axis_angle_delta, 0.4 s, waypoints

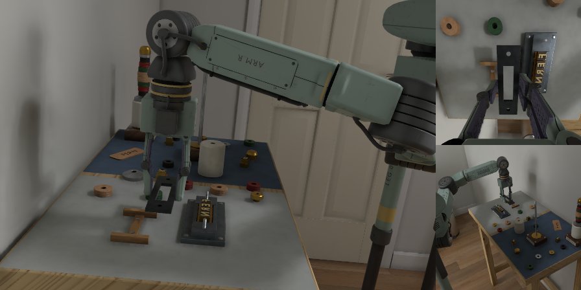R 781 -9 937, 1 0 -100, -91 42 -1, 39. Base. Camera 1009 644 1219, -42 -86 -28, -91 41 9

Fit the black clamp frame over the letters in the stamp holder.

position: -7.3 0.8 -0.6; rotation: -0.27 0.96 -0.01 0.5; gripper: 3.1
base: 0.0 0.0 0.0
